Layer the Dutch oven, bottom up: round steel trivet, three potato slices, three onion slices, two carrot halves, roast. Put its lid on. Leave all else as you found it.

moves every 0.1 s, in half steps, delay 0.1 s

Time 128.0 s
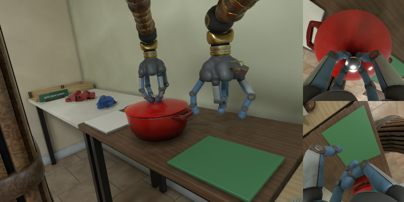C516 R551561410499600500415499553124t500440679i475500614m500584679r506500665e554454312 L499561484501600499587499549028t500523679i523500678m501475678r477499678e481443393

L498488499
L497476501
L497462501
L496452500
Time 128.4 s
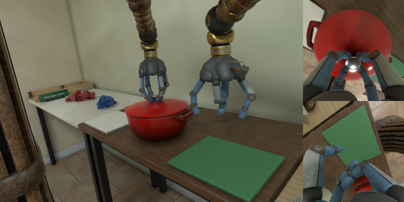C516 R551561410499600500415499553124t500440679i475500614m500584679r506500665e554454312 L499561484501600499587500549029t500523679i523500678m501475678r476500678e481443393

L496454500
L498468499
L498480499
hold
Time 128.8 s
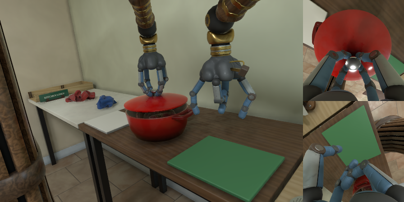C516 R551561410499600500415499553124t500440679i475500614m500584679r506500665e554454312 L499555484501600500587499549029t500523679i523500678m501475678r476500678e482439391

hold
hold
hold
L502486501503500495500
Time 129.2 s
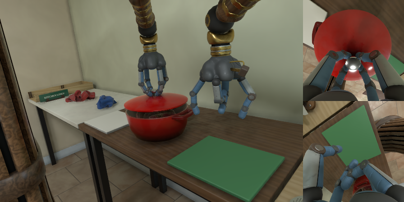C516 R551561410499600500415499553124t500440679i475500614m500584679r506500665e554454312 L499555484501600500587500549029t500523679i523500678m501475678r476500678e482439391

L505486503507500488500
L502494501505500487500
L496502500503500490500
L493504500
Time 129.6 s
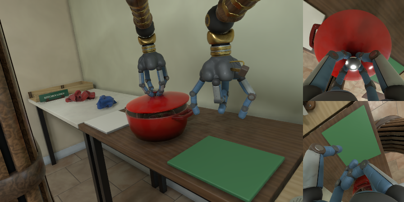C516 R551561410499600500415499553124t500440679i475500614m500584679r506500665e554454312 L501555484507600503587492549029t500523679i523500678m501475678r476500678e480440389

L493500500
L489494498
L486490496
L486488496
